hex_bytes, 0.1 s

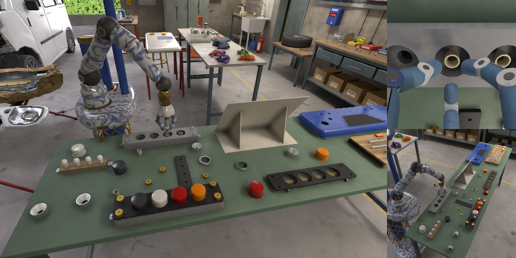R -132 625 909, 0 100 -1, 95 -1 -31, 26, tips 0 -21 147, 19 10 147, -18 10 147. Base. Camera 700, 1 57 82, 100 -1 0

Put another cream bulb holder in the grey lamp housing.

7527F877E8007FE83ABCD800800800800800800800800800800800800
